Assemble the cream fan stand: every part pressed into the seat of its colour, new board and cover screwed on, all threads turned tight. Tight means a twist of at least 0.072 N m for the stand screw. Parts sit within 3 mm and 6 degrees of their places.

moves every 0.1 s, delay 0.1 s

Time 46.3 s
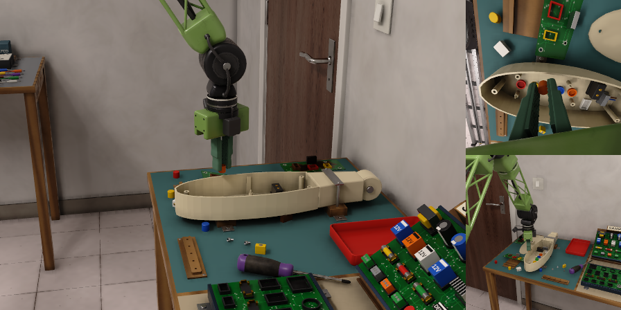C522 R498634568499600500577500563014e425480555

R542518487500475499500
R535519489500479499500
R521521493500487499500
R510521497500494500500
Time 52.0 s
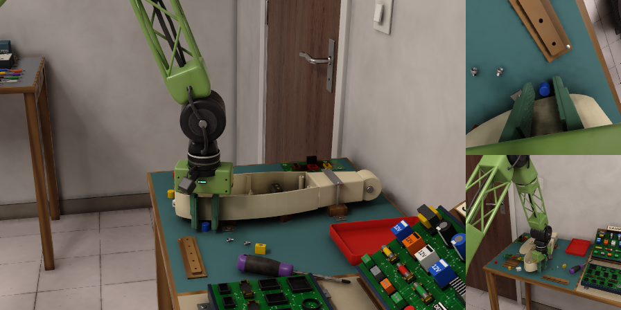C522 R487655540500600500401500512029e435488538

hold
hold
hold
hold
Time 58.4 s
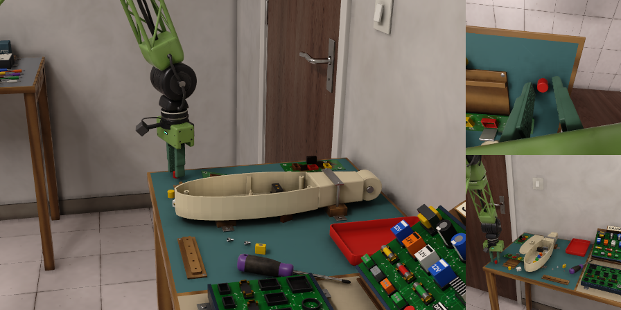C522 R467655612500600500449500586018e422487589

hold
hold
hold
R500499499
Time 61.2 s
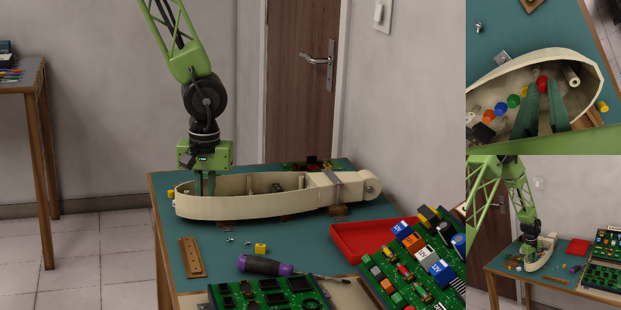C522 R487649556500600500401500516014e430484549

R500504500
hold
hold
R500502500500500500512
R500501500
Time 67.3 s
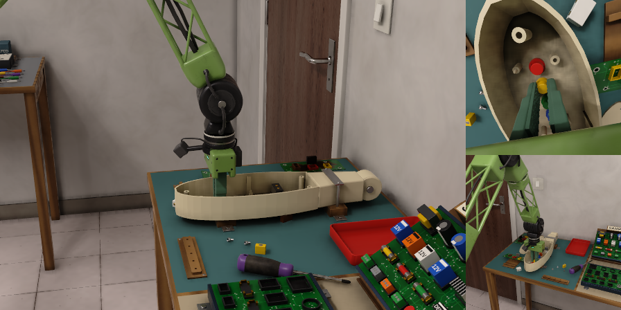C522 R494650558500600501481499598013e434488549

hold
R500502500500500500513
R500501500
R500500500
R500498500
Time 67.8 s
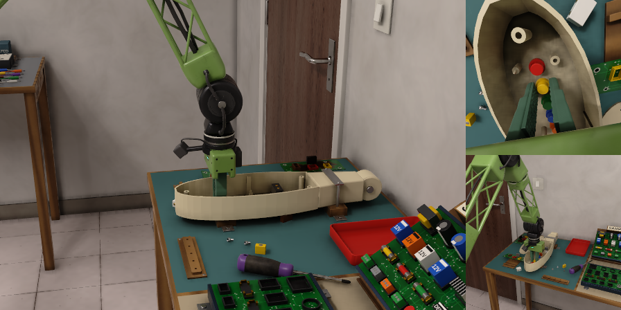C522 R494650558500600500481500598024e434488550

R500493500
R500484500
R498475501500502500500
R495472503500505500507
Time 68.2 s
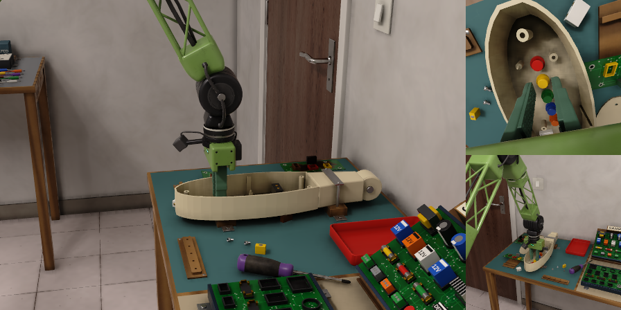C522 R494645558500600500482500598026e432486549

R488472507500512500500
R480477511500519500500
R473487516500526500500
R467495519500532501500
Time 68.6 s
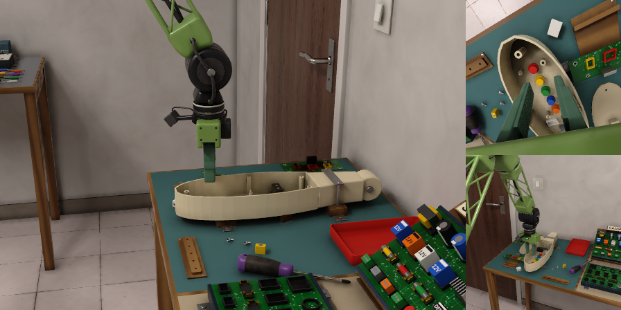C522 R486634563501600500510500599033e420475552

R467502518500532501500
R471508516500528500500
R481520511500519500500
R490532506500510501500
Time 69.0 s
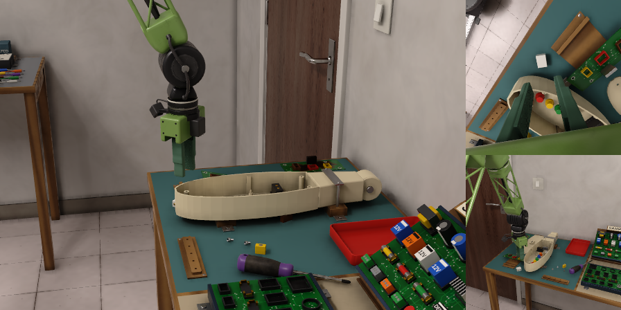C522 R474638569501600500549500587033e417474557

R497534502500504501500
R499527500
R499515499
hold
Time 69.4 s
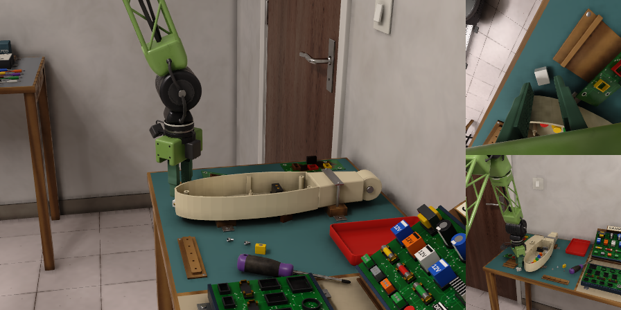C522 R473650570500600500552500586033e425481559

R500499500
hold
hold
R500500500
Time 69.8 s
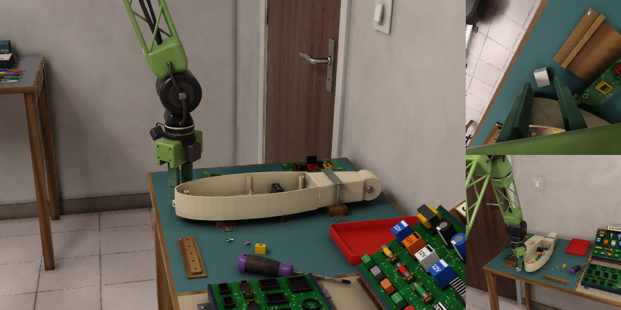C522 R473649570500600500552500586033e425481559

R500503500
R500510500500501500500
R500514501
R500515501
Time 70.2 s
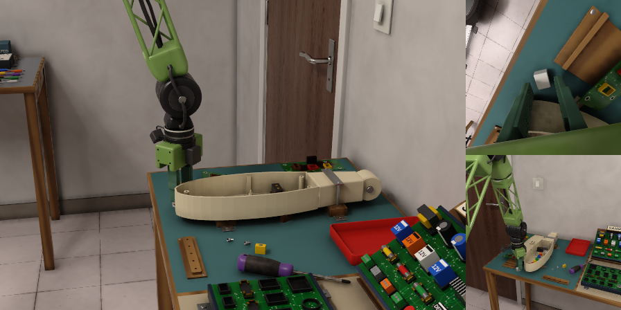C522 R473652570500600500552500585033e427482559

R499511500500500500467
hold
hold
hold
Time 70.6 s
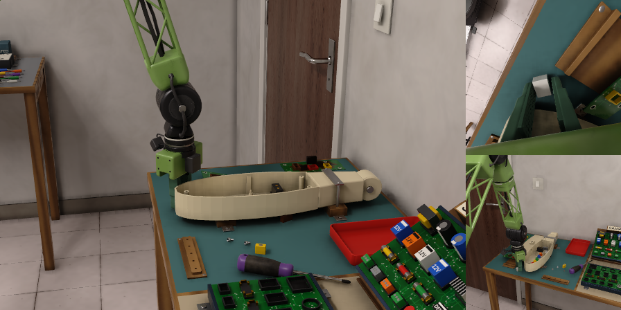C522 R472656570500600500552500585020e430485560

hold
hold
hold
hold
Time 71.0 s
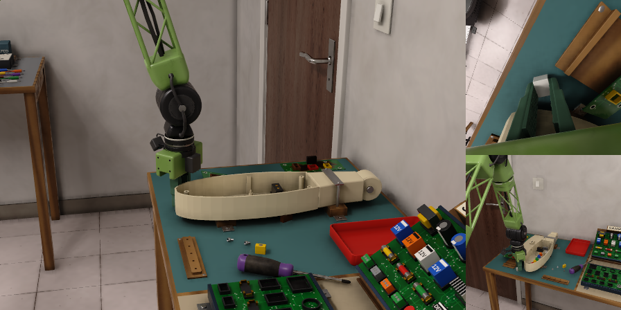C522 R473656570500600500552500585018e430485560

R500494500
R501481500
R500466500
R499455500
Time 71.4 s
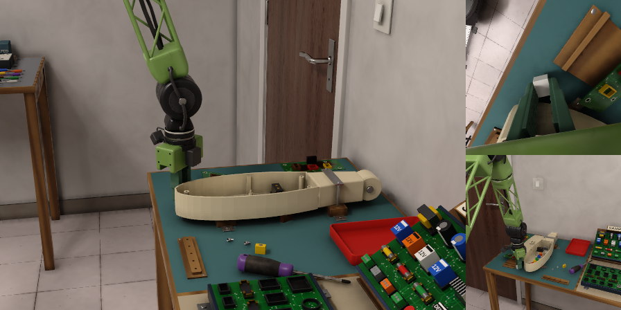C522 R473650570500600500552500585018e427483560

R501457499
R503469498500501500500
R510483494500503500500
R520493487500505500500
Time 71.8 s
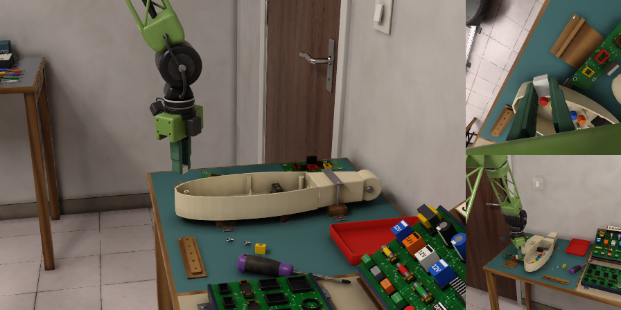C522 R475633569500600500554500584018e415472556

R532499479500508500500
R542501472500510500500
R547500468500512500500
R550501466500513500500
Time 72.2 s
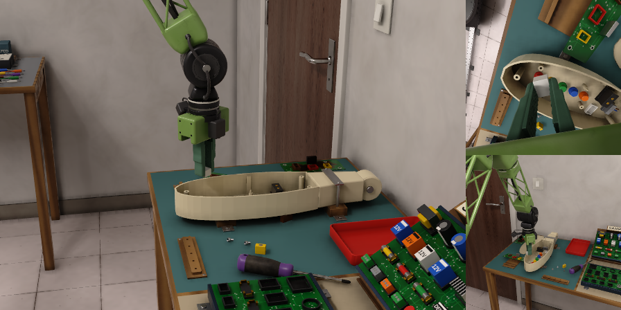C522 R489633559500600500564500577018e420475550

R550501467500512499500
R549500467500512499500
R545502470500511499500
R537509476499509499500
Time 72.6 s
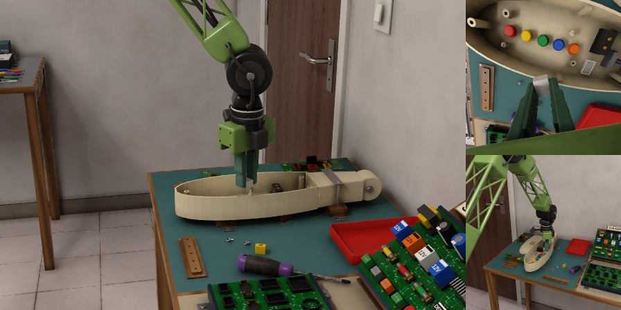C522 R513633543500600501579500562018e434486539

R526519483499507499500
R516533490500504500500
R509540495500502500500
R505535498
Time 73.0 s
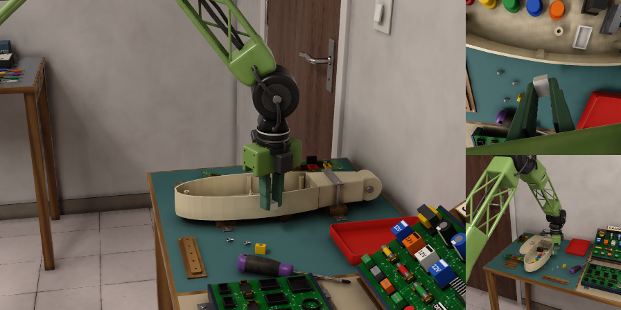C522 R521646537499600500583500556018e444497536

R502526498
R500521499
R500515500
hold
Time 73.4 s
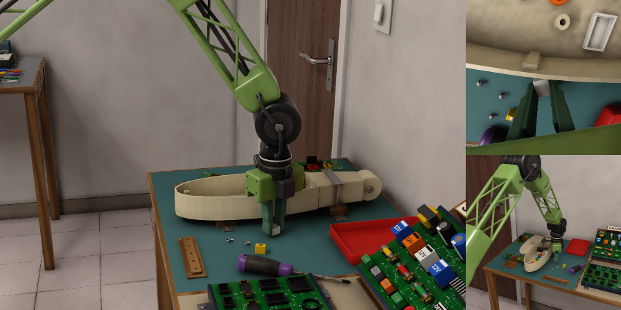C522 R521655537500600500583500556018e448502536

hold
hold
R500501500500501500514
hold
R500501500500500500500
